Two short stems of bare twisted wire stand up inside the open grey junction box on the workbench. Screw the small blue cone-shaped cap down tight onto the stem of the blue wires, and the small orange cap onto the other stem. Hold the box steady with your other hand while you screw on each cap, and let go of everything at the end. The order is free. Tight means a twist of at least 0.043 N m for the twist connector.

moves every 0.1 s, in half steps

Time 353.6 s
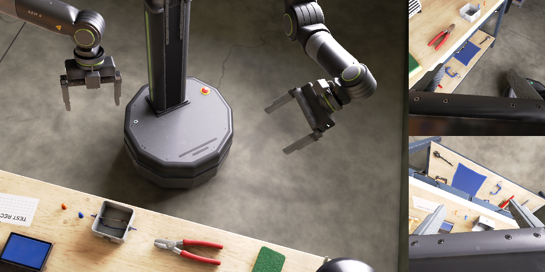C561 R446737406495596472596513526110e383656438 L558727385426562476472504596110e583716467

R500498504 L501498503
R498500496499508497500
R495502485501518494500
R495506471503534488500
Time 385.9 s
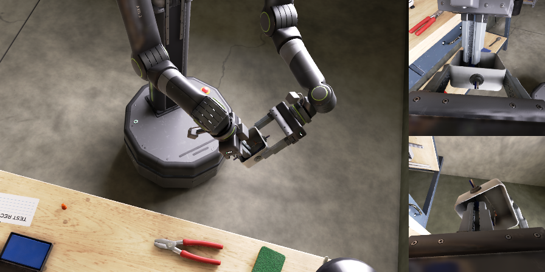C561 R549770393556583496510498600008e479746453 L554768398423550460469525592084e572738489

R500498504559588496500
R501500503550576496500
R499500502530544497500
hold
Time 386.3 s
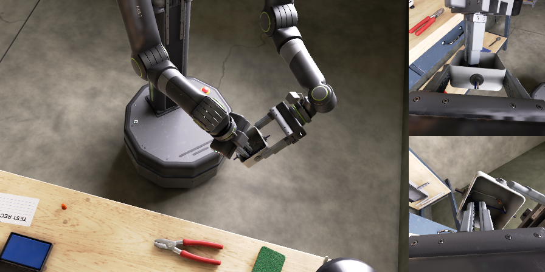C561 R549770393556583497550469581008e479746453 L554768398423550460469525592084e572738489

R499498502502502501500
hold
hold
R500498504500500500510
R500498504500500500509
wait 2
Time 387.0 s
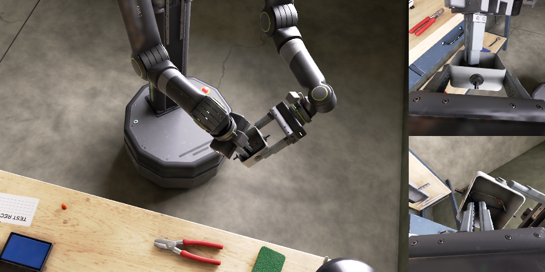C561 R549770393556583496551470581008e479746453 L554768398423550460469525592084e572738489

hold
hold
R499498502496494500500
R499498502478470501500
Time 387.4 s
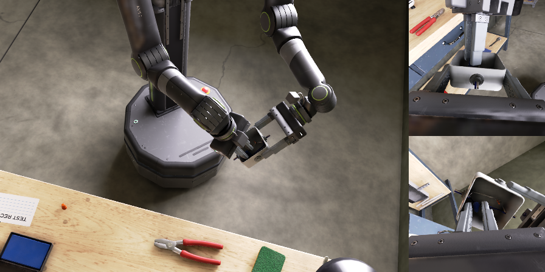C561 R549770393556583497549470582017e479746453 L554768398423550460468525591084e572738490

R499498502460442504500
R501498503447422505500
R501498503443414505500
R499500502440410505500
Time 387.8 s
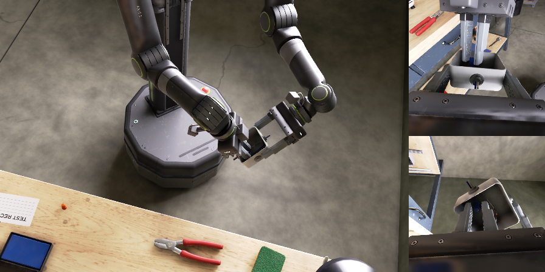C561 R549770393556583496499505600017e479746453 L554768398423550460468525591084e572738490

R499498502440410505500
R499498502440410505500
R501498503440408505500
R501498503439408504500
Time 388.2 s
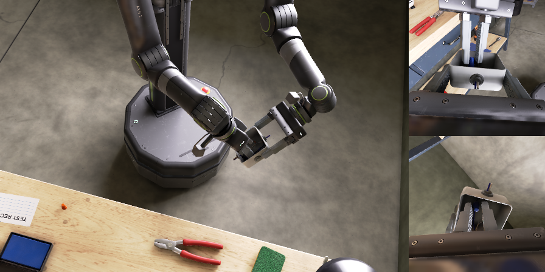C561 R549770393555583496438544565017e479746453 L554768398423550460468525592084e572738490

R501498503439410504500
R499498502440410505500
R499498502440410505500
R499498502440408505500
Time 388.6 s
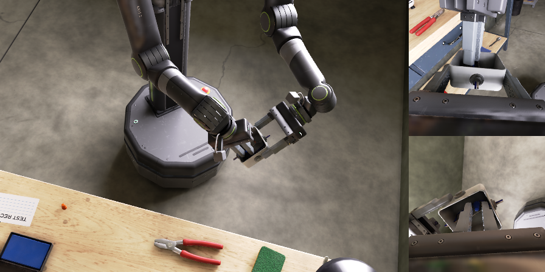C561 R549770393555583496417555488017e479746453 L554768398423550460468525592084e572738490

R501500503440410505500
R501498503446418504500
R499498502453430504500
R499498502470458503500
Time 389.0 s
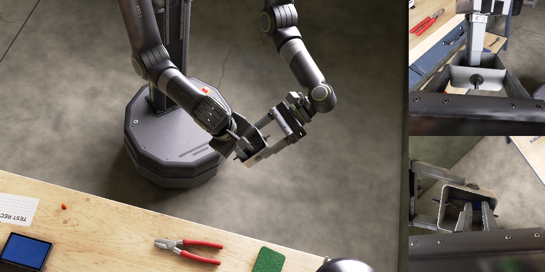C561 R549770393555583496444534424017e479746453 L554768398423550460468525592084e572738490

R499498502490484501500
hold
hold
R501500503500502500484
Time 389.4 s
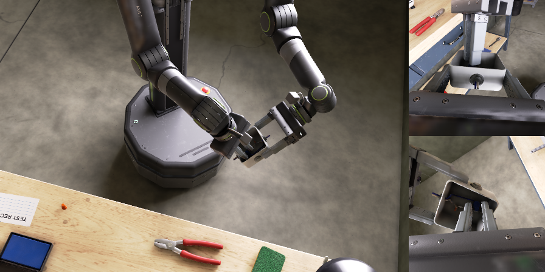C561 R549770393555583496450530419017e479746452 L554768398423550460468525592084e572738490

hold
hold
hold
hold
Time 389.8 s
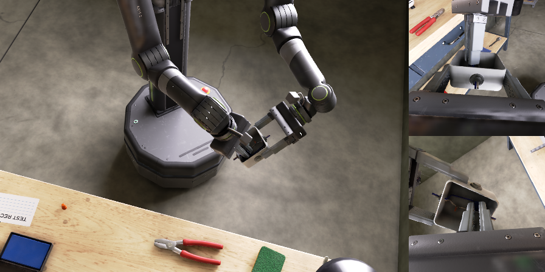C561 R549770393555583496449530419008e479746453 L554768398423550460468525591084e572738490

hold
R498498503503504499500
R498498503518528497500
R499498502537556497500
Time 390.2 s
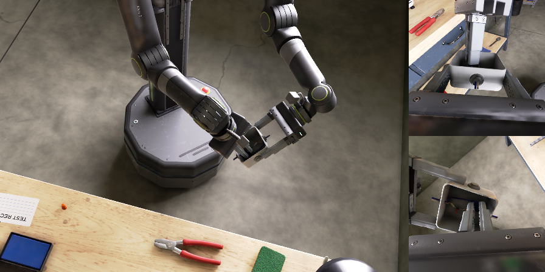C561 R549770393556583496438538431008e479746453 L554768398423550460469525592084e572738489

R499498502549572497500
R501498503554582496500
R501498503557586495500
R501498503557584495500
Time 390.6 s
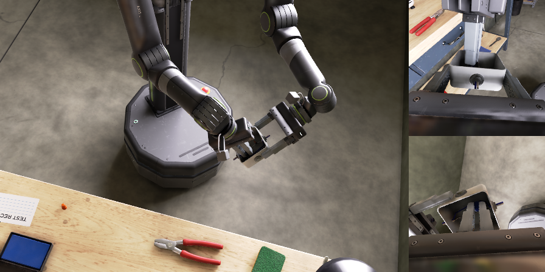C561 R549770393555583496417555499008e479746453 L554768398423550460469525592084e572738489

R499498502555584494500
R498498503555586494500
R498498503557586495500
R501498503557586495500
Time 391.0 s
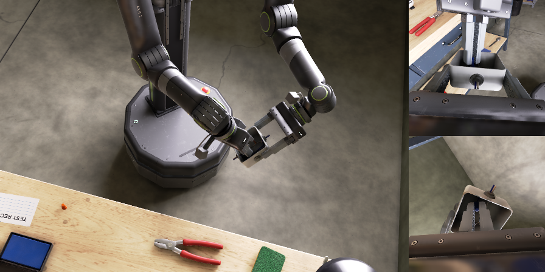C561 R549770393555583497441542569008e479746453 L554768398423550460469525592084e572738489

R501498503557586495500
R499498502557586495500
R499498502557586495500
R498498503554584496500
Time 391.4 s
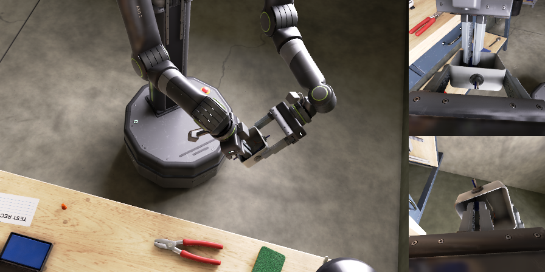C561 R549770393556583497500504600008e479746453 L554768398423550460469525592084e572738489

R498498503551578497500
R500500504544568497500
R501498503527542498500
hold
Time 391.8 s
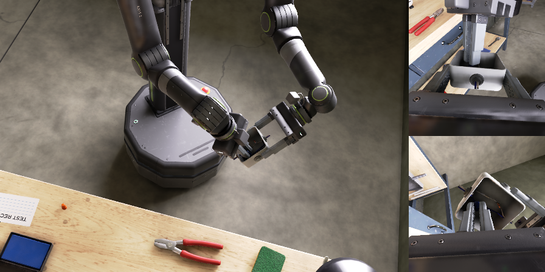C561 R549770393555583496539479590008e479746453 L554768398423550461469525592084e572738489

hold
hold
R498498503500500500510
hold
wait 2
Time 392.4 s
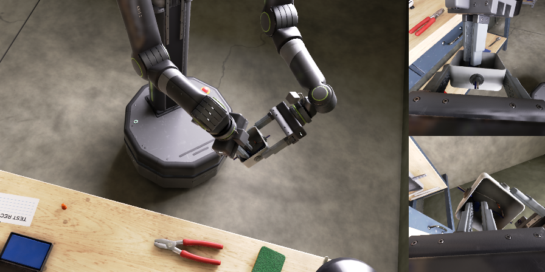C561 R549770393555583496538479590018e479746453 L554768398423550460469525592084e572738489

hold
hold
R496492502
R489482503
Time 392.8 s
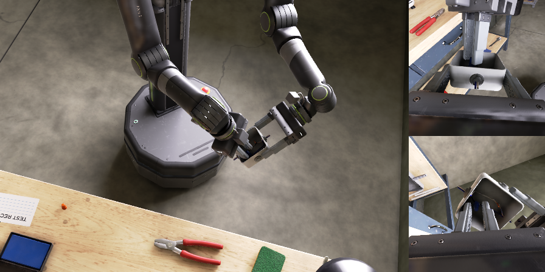C561 R548769393555583496539478590018e479746453 L554768398423550460468525591084e572738490

R479466503
R466450505
R452446501497496501500
R439452495492486505500
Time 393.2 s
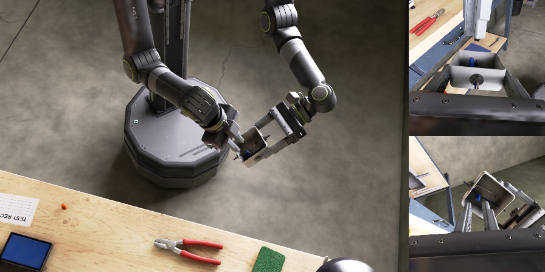C561 R540759393555583496536480591018e473746450 L554768398423550460468525591084e572738490

R424466486484470511500
R410482475475454518500
R400492468471444520500
R396496466473440521500
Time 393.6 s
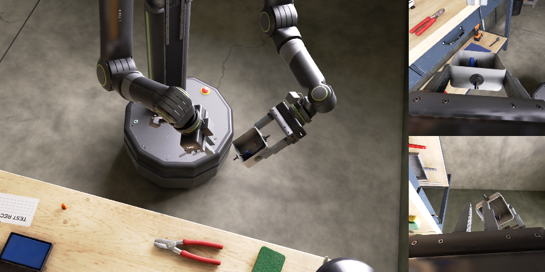C561 R520756386545589498503501600018e457743439 L554768398423550460468525592084e572738489

R393498467475438522500
R394498465476438520500
R394498465477436519500
R393496467478436520500
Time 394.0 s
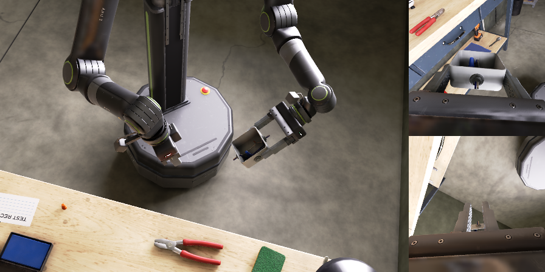C561 R496756378532595499455516588018e437734431 L554768398423550460468525592084e572738490

R393496467481436519500
R396494466484434518500
R394494465486434519500
R392494466488434519500
